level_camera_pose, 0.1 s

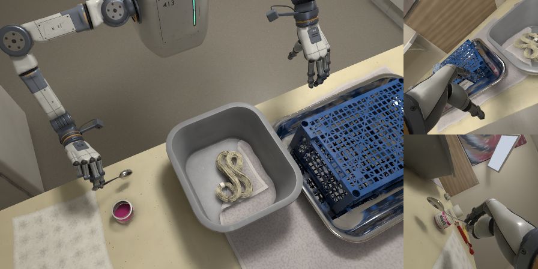R -316 895 337, 19 59 -79, 66 -67 -34, 0, tips 15 40 124, 24 52 125, 6 52 125, -10 43 56, -22 42 51. L 291 756 645, 0 100 0, -43 0 90, 96, tips 15 12 123, 21 -106 124, 4 -106 125, -13 -107 122, -28 -104 102. Camera 997, -1 87 49, 100 1 0
R421724334519559421566433466000t500500500i500500500m500500500r500500500l500500500 L573689411500600500457500590096t500500500i500500500m500500500r500500500l500500500

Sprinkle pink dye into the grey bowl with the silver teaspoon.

R424718332518553417575438476000t501510496i499495498m500495497
